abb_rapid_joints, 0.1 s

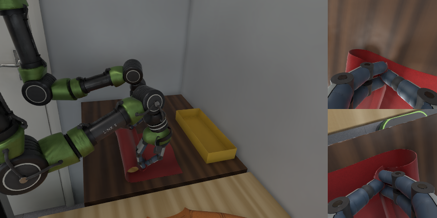R joints -20 3 106 -10 -90 -152, 448 -88 854, -31 5 -95, -94 16 31, 0, tips 0 -7 146, 12 3 147, -12 4 147. L joints -11 0 109 -8 -89 -159, 446 147 855, -31 -5 -95, 93 17 -31, 0, tips 0 7 145, 12 -3 146, -12 -3 146. Torso joints 644. Base. Camera 303 -651 1379, 29 83 -48, 95 -29 7
T_ROB_R: MoveAbsJ [-19.7,2.7,106.5,-10.5,-89.8,-152.4], vmax, fine, tool0;
T_ROB_R: g_MoveTo 0.0;
T_ROB_R: Set_thumb [0.0,-6.6,145.9];
T_ROB_R: Set_index [11.5,3.4,146.6];
T_ROB_R: Set_middle [-11.5,3.9,146.8];
T_ROB_L: MoveAbsJ [-11.4,0.2,109.3,-8.1,-89.1,-159.4], vmax, fine, tool0;
T_ROB_L: g_MoveTo 0.0;
T_ROB_L: Set_thumb [0.0,7.0,144.6];
T_ROB_L: Set_index [11.5,-2.6,146.2];
T_ROB_L: Set_middle [-11.5,-2.7,145.6];
Set_torso [643.8];
Set_base [0.0,0.0,0.0];

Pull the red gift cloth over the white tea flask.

T_ROB_R: MoveAbsJ [-19.8,2.4,106.5,-10.7,-89.3,-152.3], vmax, fine, tool0;
T_ROB_R: Set_thumb [0.0,27.8,121.9];
T_ROB_R: Set_index [11.5,-22.9,130.5];
T_ROB_R: Set_middle [-11.5,-22.6,130.8];
T_ROB_L: MoveAbsJ [-11.4,-0.1,109.3,-8.3,-88.6,-159.3], vmax, fine, tool0;
T_ROB_L: Set_thumb [0.0,-23.8,123.5];
T_ROB_L: Set_index [11.5,23.0,130.7];
T_ROB_L: Set_middle [-11.5,20.6,131.3];
Set_base [0.2,-0.1,0.0];
